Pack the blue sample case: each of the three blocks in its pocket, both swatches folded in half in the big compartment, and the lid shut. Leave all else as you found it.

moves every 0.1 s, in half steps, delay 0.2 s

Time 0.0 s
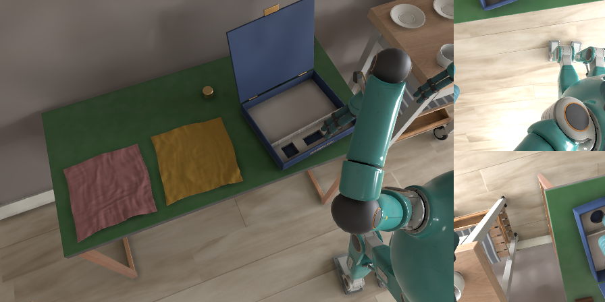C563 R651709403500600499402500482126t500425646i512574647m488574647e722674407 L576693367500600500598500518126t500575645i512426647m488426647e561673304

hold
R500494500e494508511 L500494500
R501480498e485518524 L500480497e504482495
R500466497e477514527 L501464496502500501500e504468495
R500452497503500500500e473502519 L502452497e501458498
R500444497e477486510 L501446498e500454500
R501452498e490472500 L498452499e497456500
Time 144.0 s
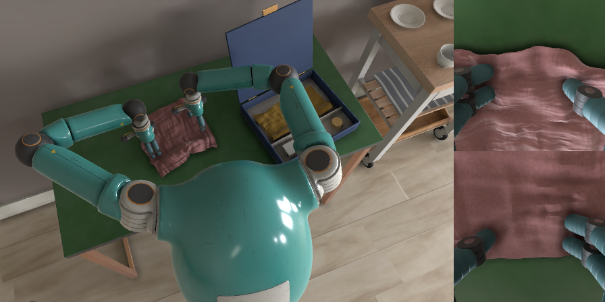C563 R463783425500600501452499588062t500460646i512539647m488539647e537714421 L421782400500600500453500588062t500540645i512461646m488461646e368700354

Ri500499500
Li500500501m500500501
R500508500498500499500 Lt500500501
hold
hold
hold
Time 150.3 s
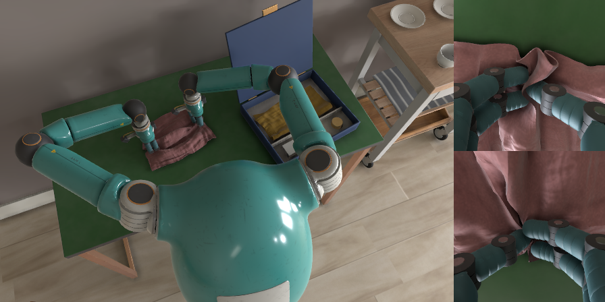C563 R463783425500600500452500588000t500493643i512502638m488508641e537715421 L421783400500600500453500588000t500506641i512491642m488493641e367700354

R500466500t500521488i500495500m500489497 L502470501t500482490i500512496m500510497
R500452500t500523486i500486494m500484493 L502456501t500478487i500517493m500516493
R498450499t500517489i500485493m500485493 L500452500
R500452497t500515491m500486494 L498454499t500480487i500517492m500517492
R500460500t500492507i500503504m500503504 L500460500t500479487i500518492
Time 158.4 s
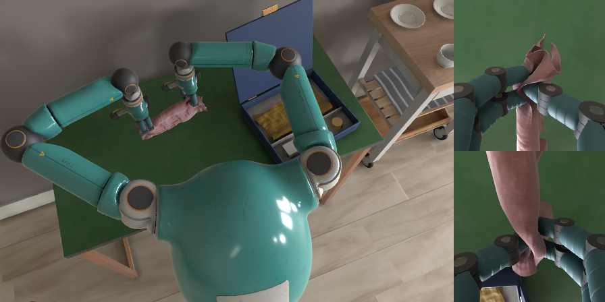C563 R463744422500600501451499587000t500495643i512509644m488511644e536695420 L426743400500600500450500587000t500503642i512491645m488492644e369685350

R620492491505498504500 L616488490505498504500
R622500505503498502500 L618496504505498504500
R617504524503498502500 L615500524503498502500
R614502541504500501500 L611502542503500502500e598486582
R610500553503500500500 L609502552504500501500
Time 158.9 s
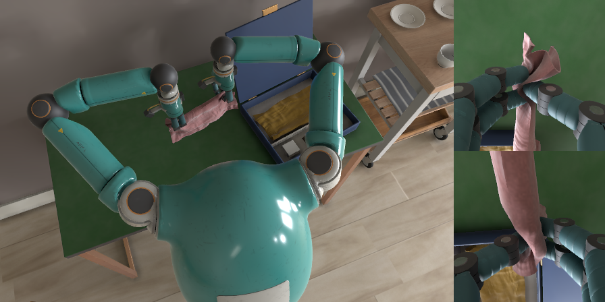C563 R493737421496600505449493586000t500495643i512509644m488511644e565691421 L455735398496600505449494586000t500503642i512491645m488492644e383678369

R608500557502500501500e599502459 L608500557504500501500
R608500557503500502500e595496451 L607500558504500501500
R609500558504500501500 L608500559506500502500
R608500557504500501500 L608502559506500502500
R609498558504500501500 L607500561506502502500
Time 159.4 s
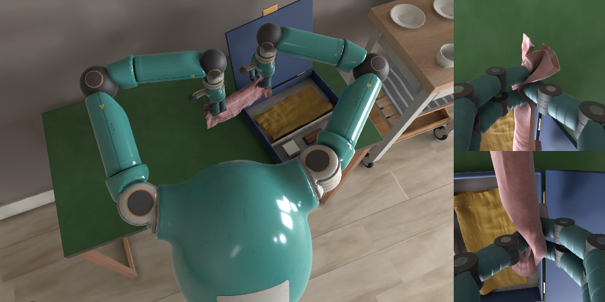C563 R526737438494599509449489585000t500495643i512509644m488511644e599692409 L488735414494599509449489585000t500503642i512491645m488492644e419676391

R609500558504500501500 L607502561
R605504557505500504500 L607506561504500501500
R598520556505500504500 L597520561509500502500
R586534555508500503500 L585534560509500502500
R562538544 L560540550506500502500
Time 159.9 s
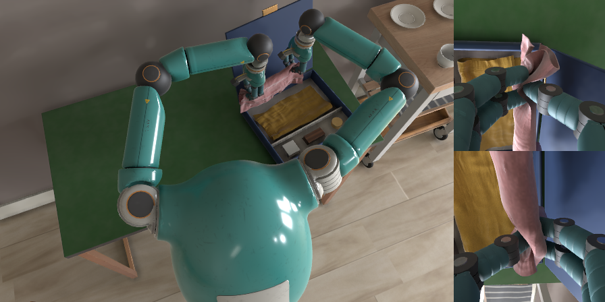C563 R555739454492599513449484585000t500495643i512509644m488511644e614693396 L517737430491599513449485585000t500503642i512491645m488492644e453680394

R539532532504500501500e508502489 L535534537506500502500
R516520515 L513520520
hold
L498502503
hold
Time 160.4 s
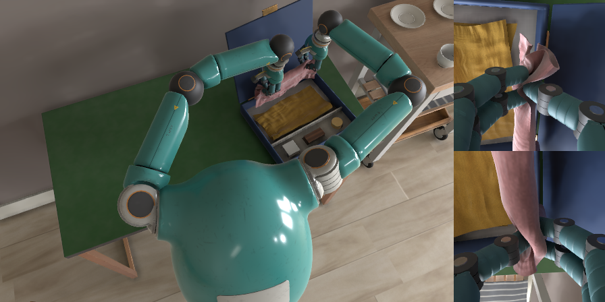C563 R564746461490598516449481584000t500495643i512509644m488511644e616694393 L526744438489598516449481584000t500503642i512491645m488492644e467686392

L499500502
hold
hold
R499500502
R499498502
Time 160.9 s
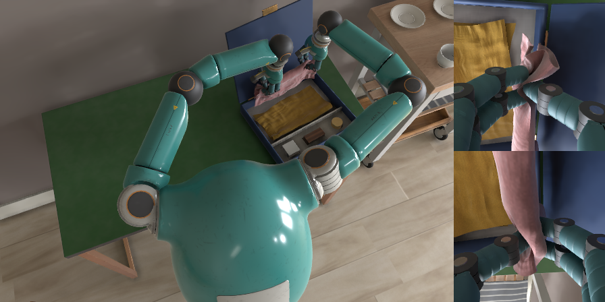C563 R564746461491598516449481584000t500495643i512509644m488511644e616694393 L526744438490598516449481584000t500503642i512491645m488492644e467686392

hold
hold
hold
hold
hold
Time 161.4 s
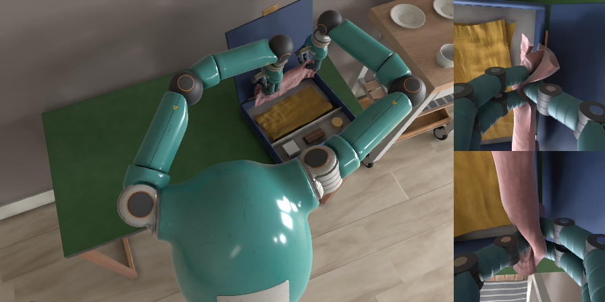C563 R564746461491598516449481584000t500495643i512509644m488511644e616694393 L526744438490598516449481584000t500503642i512491645m488492644e467686392

hold
hold
hold
hold
hold
